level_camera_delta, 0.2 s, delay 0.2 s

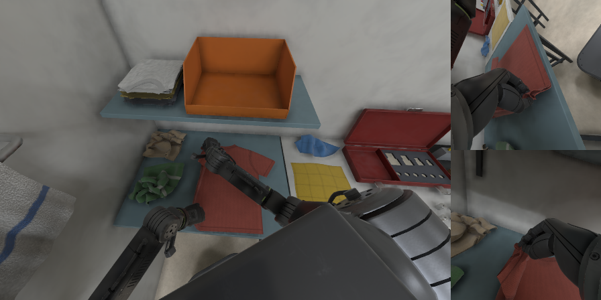R -95 584 470, -42 85 33, 17 -29 94, 0, tips 11 44 101, 19 46 105, 3 50 106, -11 41 103, -23 43 92. L -116 637 178, -25 94 24, -93 -17 -33, 1, tips 13 -35 103, 17 -48 105, 4 -48 104, -11 -45 103, -23 -46 92. Base. Head -26 52. Camera 1476, 0 78 62, 100 0 0

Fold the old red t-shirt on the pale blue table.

R511503498498504507500t504510495i498488495m500492496r500500500l500500500 L504500499501500503499t501488495i500508497m499502499r500500500l500500500 B500500500
